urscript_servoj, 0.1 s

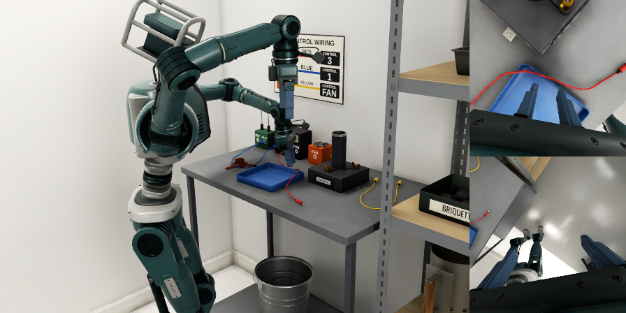R joints -14 132 37 94 -47 101 -152, 383 -327 441, 0 0 -100, 0 -100 0, 110. L joints 81 56 -93 109 76 -72 31, 467 236 90, 18 -8 -98, -40 -92 0, 32. Torso joints 477. Base. Camera 223 -1622 752, 1 95 -32, 100 -3 -5
servoj([-0.2443, 2.3055, 0.6475, 1.6475, -0.8243, 1.7625, -2.6532]) # right
rq_move(0) # right
servoj([1.4088, 0.9850, -1.6205, 1.8937, 1.3261, -1.2548, 0.5357]) # left
rq_move(180) # left
set_torso([0.477])
set_base([0.000, 0.000, 0.0000])

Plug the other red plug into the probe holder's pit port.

servoj([-0.2448, 2.3039, 0.6464, 1.6496, -0.8253, 1.7603, -2.6530]) # right
servoj([1.4272, 0.8426, -1.6433, 1.8704, 1.3598, -1.2433, 0.3873]) # left
set_base([0.000, 0.000, -0.0001])
